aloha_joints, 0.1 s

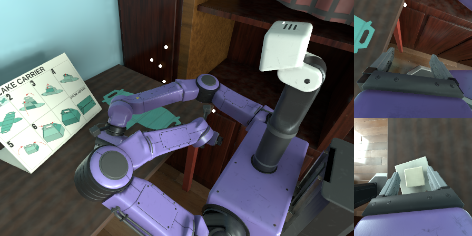R joints 102 5 83 72 105 70 -58, 502 169 856, -8 57 -82, 99 14 0, 72. L joints 126 18 78 130 80 34 32, 274 -156 883, 9 -70 -71, -99 -12 0, 94. Torso joints 556. Base. Camera 54 466 1525, 38 -65 -66, -83 -56 7
[2.206, 0.306, 1.366, 2.262, 1.395, 0.599, 0.559, 1.00, 1.780, 0.091, 1.456, 1.255, 1.827, 1.217, -1.006, 0.77, 0.556, 0.000, 0.000, 0.000]

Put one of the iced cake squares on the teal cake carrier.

[2.206, 0.305, 1.367, 2.261, 1.397, 0.599, 0.558, 1.00, 1.731, 0.075, 1.436, 1.254, 1.810, 1.164, -0.993, 0.77, 0.556, 0.000, 0.000, 0.000]
